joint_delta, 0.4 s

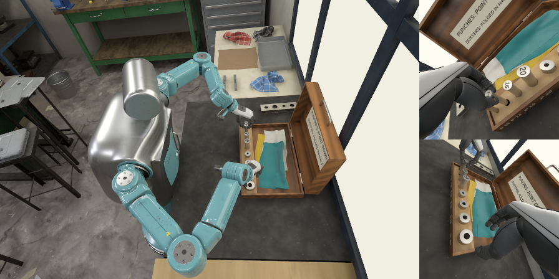R joints 101 50 -88 118 -102 57 -158, 493 -114 133, -1 0 -100, 64 77 0, 51, tips 15 14 125, 21 79 126, 4 80 126. L joints 91 58 -86 133 44 -81 77, 486 210 92, 4 3 -100, -100 1 -3, 7, tips 16 -37 124, 21 -59 125, 4 -59 125. Torso joints 223. Base. Camera 461 -613 1005, -13 63 -77, 99 5 -12

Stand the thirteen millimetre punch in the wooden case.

R500500500500500500500501t500500500i500500500m500500500 L490499495498486506503493t502486495i499509496m500507497 B500500500
